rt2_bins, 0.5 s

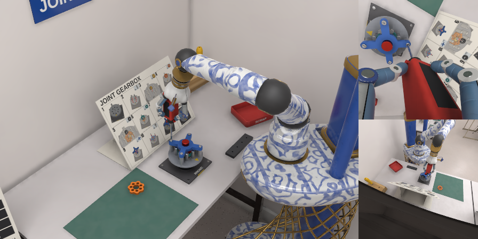R 454 -143 242, 17 -22 -96, 55 -79 28, 41, tips 0 -27 145, 27 15 146, -24 14 146. Base. Camera 663 1025 1148, -16 -77 -62, -98 20 0

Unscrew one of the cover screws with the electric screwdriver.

0 128 128 128 128 128 128 208 128 128 128 128 128 128 128 128 128 128 128 128
